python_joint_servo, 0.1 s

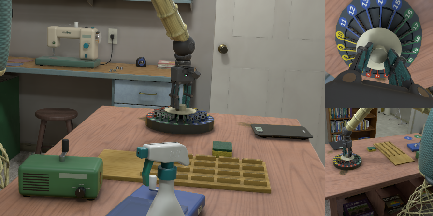R joints 110 -15 9 71 -7 -38 104, 854 37 856, 0 0 -100, -99 -14 0, 42. Torso joints 763. Base. Camera -16 -1784 1271, 39 90 -21, 92 -39 4
arm.servo_j([1.911, -0.261, 0.166, 1.243, -0.114, -0.665, 1.819])
arm.gripper.move(0.042)
torso.move(0.763)
base.move(0.000, 0.000, 0.000)

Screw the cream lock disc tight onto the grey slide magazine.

arm.servo_j([1.914, -0.279, 0.139, 1.242, -0.061, -0.663, 1.925])
arm.gripper.move(0.038)
